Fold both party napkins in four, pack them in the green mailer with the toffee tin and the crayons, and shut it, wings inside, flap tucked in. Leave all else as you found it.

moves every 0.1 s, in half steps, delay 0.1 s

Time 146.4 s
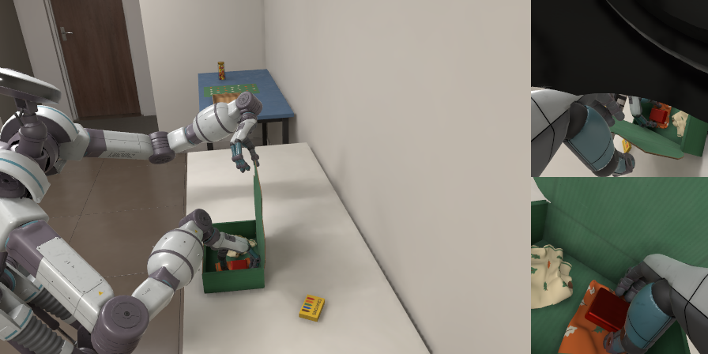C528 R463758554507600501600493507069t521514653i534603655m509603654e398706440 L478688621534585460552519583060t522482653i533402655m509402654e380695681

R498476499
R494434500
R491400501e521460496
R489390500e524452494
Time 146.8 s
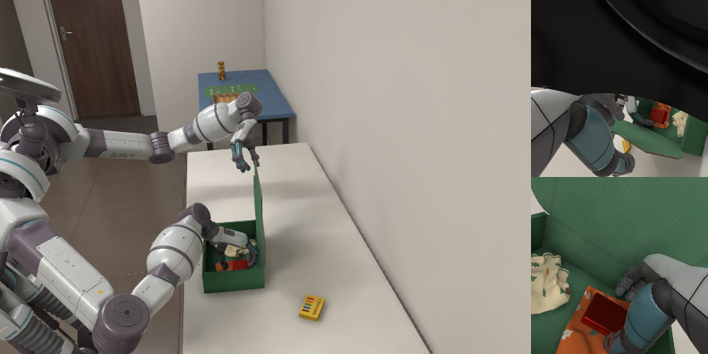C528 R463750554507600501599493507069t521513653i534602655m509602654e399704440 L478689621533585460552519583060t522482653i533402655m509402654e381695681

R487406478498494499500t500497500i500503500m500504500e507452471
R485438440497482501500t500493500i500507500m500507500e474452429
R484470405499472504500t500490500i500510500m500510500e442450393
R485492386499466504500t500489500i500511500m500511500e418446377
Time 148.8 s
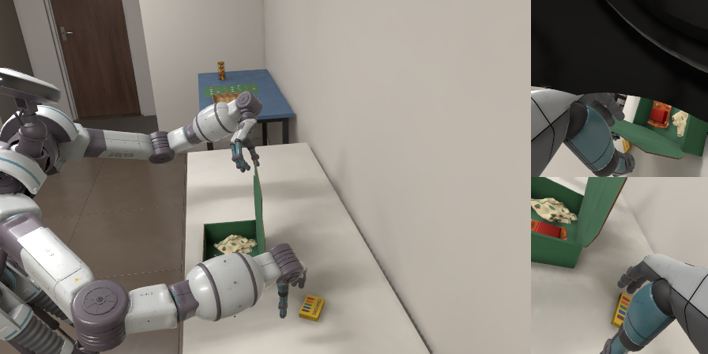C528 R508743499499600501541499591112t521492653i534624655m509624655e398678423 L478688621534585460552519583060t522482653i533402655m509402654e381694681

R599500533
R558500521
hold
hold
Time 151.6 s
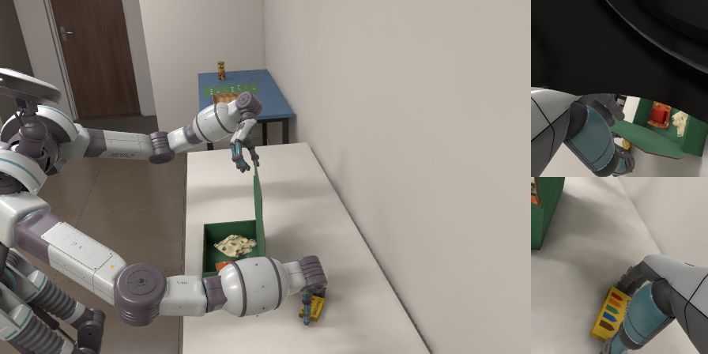C528 R523761508500600500540500592110t521493654i534623655m509624655e412687447 L478689621534585460552519583060t522482653i533402655m509402654e381695681

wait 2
Rt500498500
Rt500502500i500497500m500496500
Ri500496500m500495500
Rt500503500i500496500
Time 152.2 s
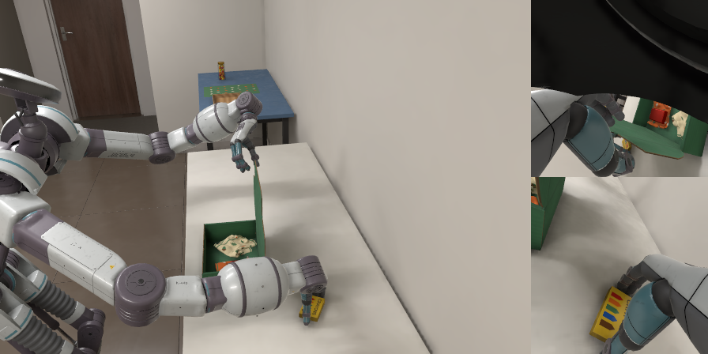C528 R523761507500600500540500592108t521493654i534621655m509622655e412687447 L478689621533585460552519583060t522482653i533402655m509402654e381695681

Rt500503500i500496500m500495500
Ri500496500m500495500
Rt500503500m500495500
Ri500497500m500495500
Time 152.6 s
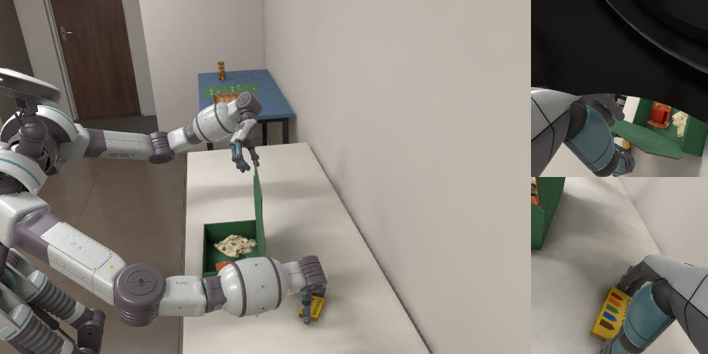C528 R523761507500600500540500592099t521497654i534617655m509616655e412687447 L478688621534585460552519583060t522482653i533402655m509402654e381695681

Rt500502500i500497500m500495500
Rt500502500i500496500m500495500
Ri500496500m500495500
Rt500502500i500497500m500495500
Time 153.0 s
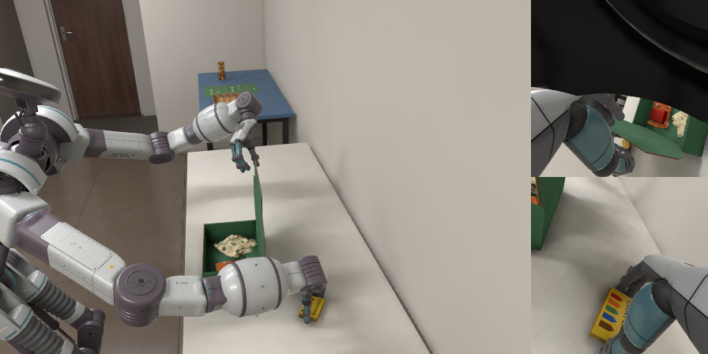C528 R523761507500600500540500592091t521500654i534612655m509610655e412687447 L478688621534585460552519583060t522482653i533402655m509402654e381695681

Ri500496500m500499500
Rt500497500i500496500m500501500
hold
Ri500501500
Rt500504500i500500499m500498500
Rt500509501i500498500m500495500
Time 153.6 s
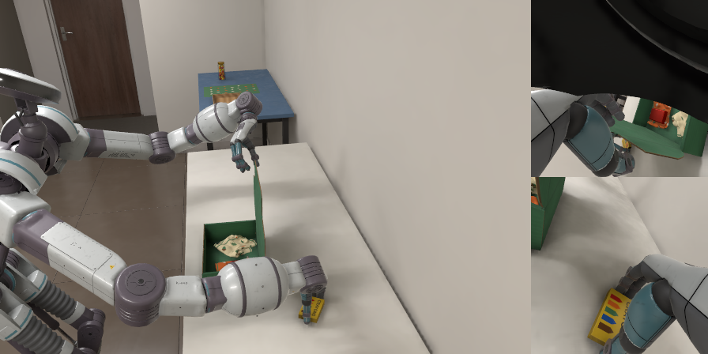C528 R523761507500600500540500592091t521497654i534608655m509609655e412687447 L478689621534585460552519583060t522482653i533402655m509402654e381695681

Rt500513501i500495500m500494499
Rt500510501
Rt500510500i500495500m500494499
hold
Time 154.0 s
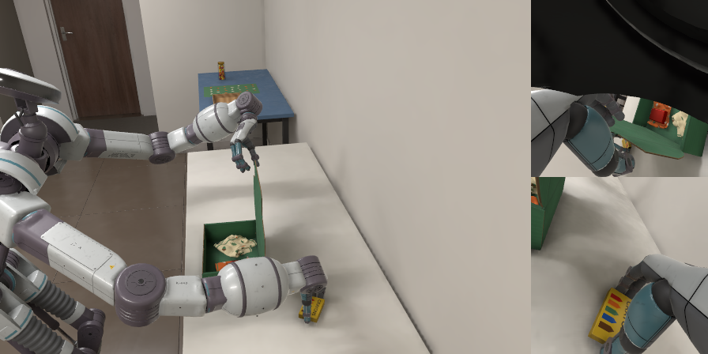C528 R523761507500600500540500592085t521501654i534607655m509607654e412687447 L478689621534585460552519583060t522482653i533402655m509402654e381695681

Ri499494500
Rt500510501
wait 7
R500484500
R500460500
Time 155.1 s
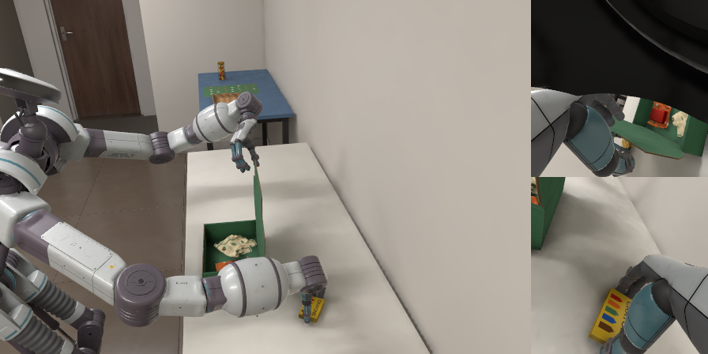C528 R523760507500600500540500592085t521501654i533607655m509607654e412687447 L478689621534585460552519583060t522482653i533402655m509402654e381695681

R500442500
R497438501e504468484
R497456501
R500480500
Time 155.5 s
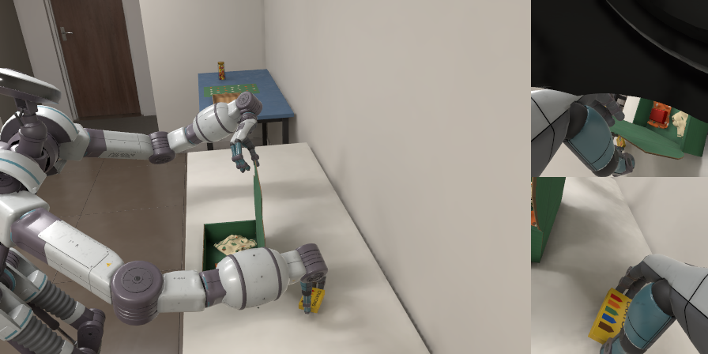C528 R523749507501600500540500592085t521501654i533607655m509607654e412683444 L478688621534585460552519583060t522482653i533402655m509402654e381695681

hold
hold
R456490480
R410482462
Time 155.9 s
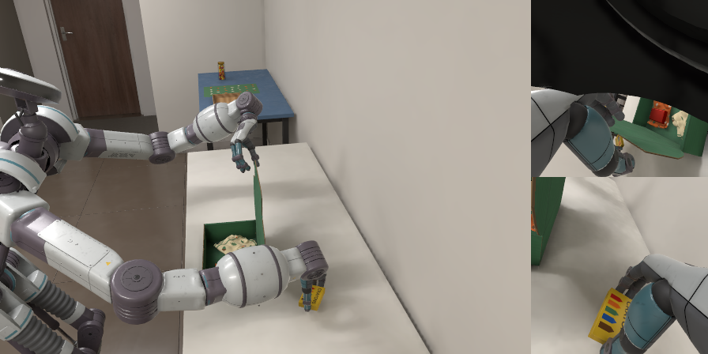C528 R523748507500600500540500592085t521501654i533607655m509607654e412681443 L478689621533585460552519583060t522482653i533402655m509401654e380695681

R383476449e417486379
R380476456e416480391
R380476467e416476402
R380476478501504503500e414474412
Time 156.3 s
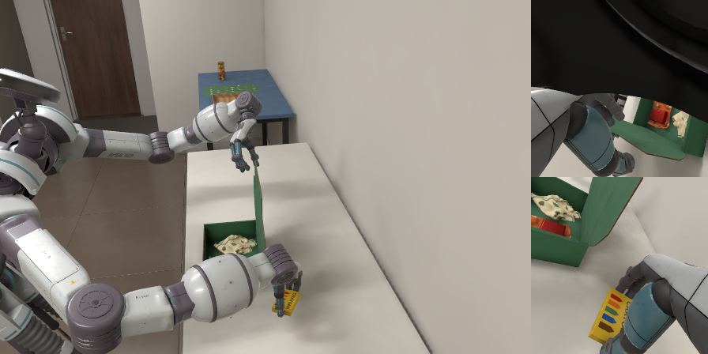C528 R499743498501600500540500591085t521501654i533607655m509607654e396679421 L478688621534585460552519583060t522482653i533402655m509401654e381695680

R381476491501514503500e414470418
R381474506501526503500e419466429
R393476531501536503500
R409474554501544503500
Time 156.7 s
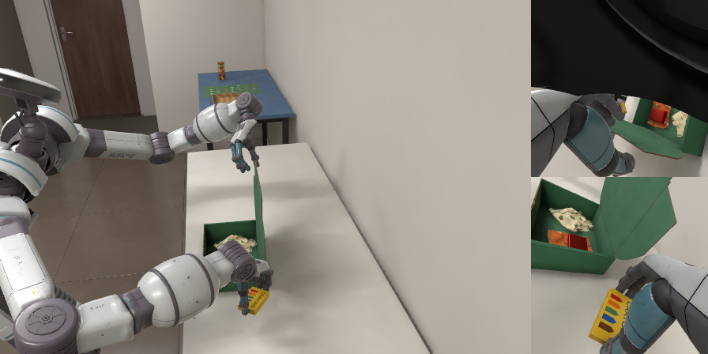C528 R478739497501600499549500587085t521501654i533607655m509607654e379673404 L478689621533585460552519583060t522482653i533402655m509402654e381695681

R429482581503546503500e488518497
R444484603501546503500
R459486615501542503500
R470486619500540500500
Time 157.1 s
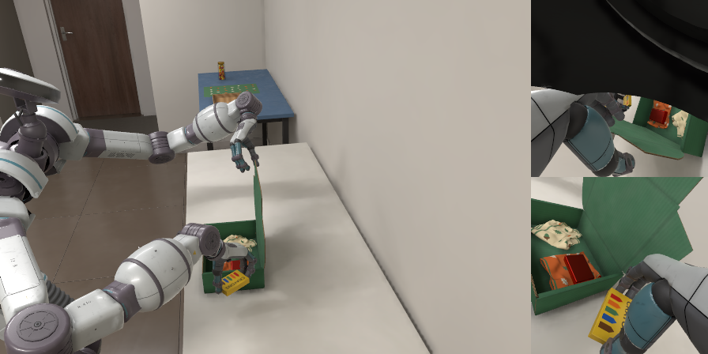C528 R460734515500600500577501564085t521501654i533607655m509607654e375674402 L478689621533585460552519583060t522482653i533402655m509401654e380695681

R475490621500536500500
R481490624500534500500e584548592
R487494624500532500500e587546606
R489496625500530500500e586544618
